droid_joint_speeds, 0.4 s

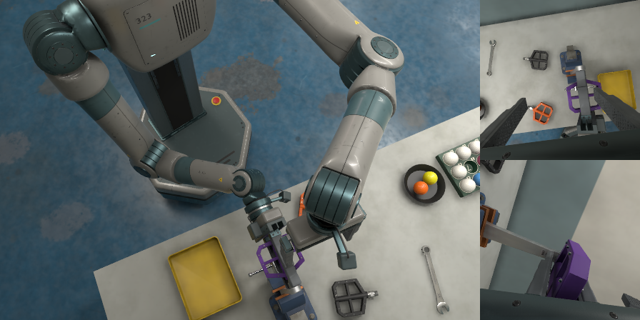R joints 20 -2 -30 103 -54 -53 127, 757 -99 253, 98 -21 0, 5 23 97, 26. L joints 90 6 -69 72 -107 102 49, 727 -27 373, 21 -4 -98, -21 -98 0, 128. Torso joints 767. Camera 700 -203 1196, -26 18 -95, 58 82 0

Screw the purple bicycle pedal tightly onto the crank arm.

[0.28, 0.36, -0.51, 0.00, 0.14, -0.45, -1.69, 0.79, 0.00, 0.00, 0.00, 0.00, 0.00, 0.00, 0.00, 0.00, 0.000]
